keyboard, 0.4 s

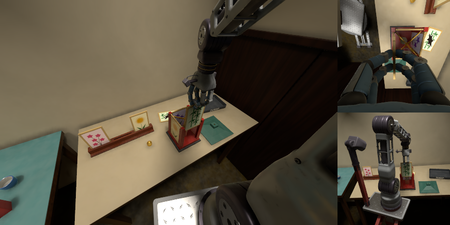R 126 311 385, -2 100 1, -49 -1 87, 0, tips 18 -7 147, 18 9 147, -18 9 146, -18 -8 146. Base. Head -9 43. Camera 1402, 0 69 73, 100 0 0

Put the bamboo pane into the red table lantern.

> f60 x1
